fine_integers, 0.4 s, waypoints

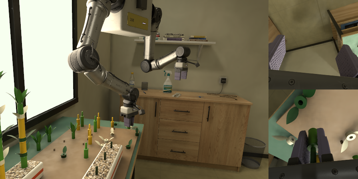R 164 -151 68, -1 0 -100, -3 -100 0, 17. L 273 264 309, 0 0 -100, 0 -100 0, 94. Base. Camera 758 -923 441, -58 79 -18, 80 60 4
16434,-15107,6772,31409,-546,-90,1712,27308,26442,30912,-31413,0,1,9400,0,0,0

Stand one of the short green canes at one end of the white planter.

22475,-28874,12301,31361,-1932,-90,0,27332,26352,30875,-31415,0,1,9400,0,2,-2
